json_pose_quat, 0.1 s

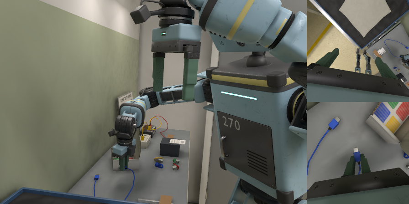R 428 -333 72, -7 -19 -98, -79 -59 17, 17. L 538 234 486, 0 0 -100, 0 -100 0, 110. Base. Camera 792 676 542, -43 -89 -16, -90 43 5
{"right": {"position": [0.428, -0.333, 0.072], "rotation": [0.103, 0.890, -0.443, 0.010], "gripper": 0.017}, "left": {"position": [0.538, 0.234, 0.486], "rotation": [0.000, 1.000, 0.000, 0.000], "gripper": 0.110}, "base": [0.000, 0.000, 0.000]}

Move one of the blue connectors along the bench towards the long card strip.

{"right": {"position": [0.413, -0.323, 0.074], "rotation": [0.082, 0.948, -0.308, -0.018], "gripper": 0.000}}
